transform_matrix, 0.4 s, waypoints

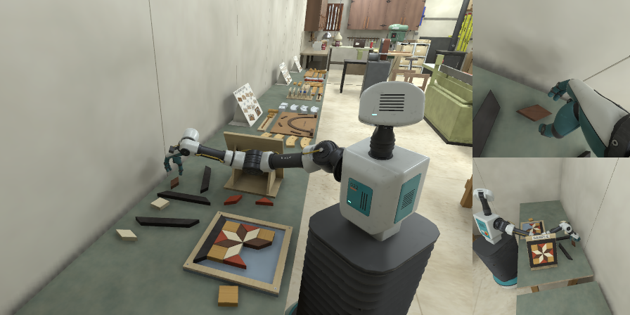R 447 -778 77, 0 0 -100, 44 -90 0, 62, tips 15 8 124, 24 85 126, 6 85 125, -10 41 66, -21 39 60. Base. Camera 826 431 745, -47 -77 -43, -86 51 1
matrix: 0.896 0.443 -0.004 0.447 0.443 -0.896 -0.003 -0.778 -0.005 0.000 -1.000 0.077; gripper: 0.062; thumb: 0.015 0.008 0.124; index: 0.024 0.085 0.126; middle: 0.006 0.085 0.125; ring: -0.010 0.041 0.066; little: -0.021 0.039 0.060
base: 0.000 0.000 0.000

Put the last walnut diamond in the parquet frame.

matrix: 0.897 0.443 -0.004 0.448 0.443 -0.897 -0.002 -0.776 -0.004 0.001 -1.000 0.037; gripper: 0.051; thumb: 0.015 0.014 0.124; index: 0.024 0.081 0.126; middle: 0.007 0.080 0.125; ring: -0.010 0.041 0.065
